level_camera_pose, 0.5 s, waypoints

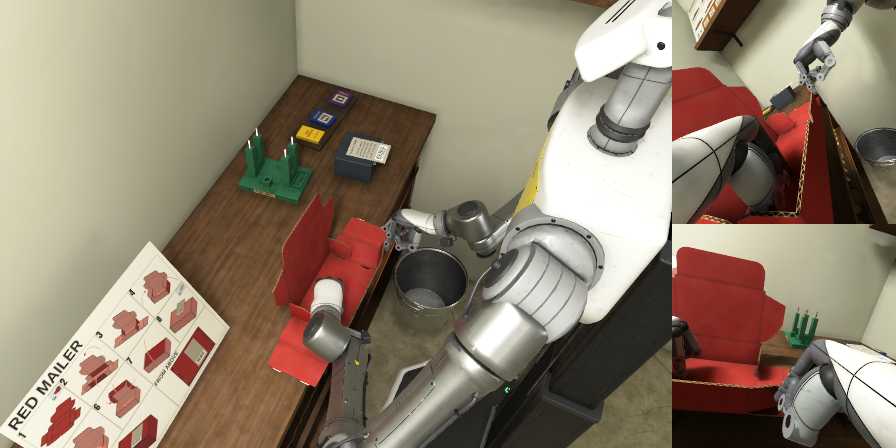R 159 1144 830, -48 86 -18, -71 -25 66, 0, tips 22 47 87, 19 50 134, 6 47 80, -11 43 71. L 21 1179 687, 1 94 34, -2 34 -94, 0, tips 22 -47 87, 19 -51 134, 6 -47 80, -11 -43 71. Base. Camera 2014, 2 79 62, 100 -2 0
R540786457452586482429475566000t500500500i500500500m500500500r500500500 L505795422501594534498534406000t500500500i500500500m500500500r500500500 B500500500

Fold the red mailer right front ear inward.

R528783447481595473421501561000i499503501 L505798422500595533499533405000i498492502
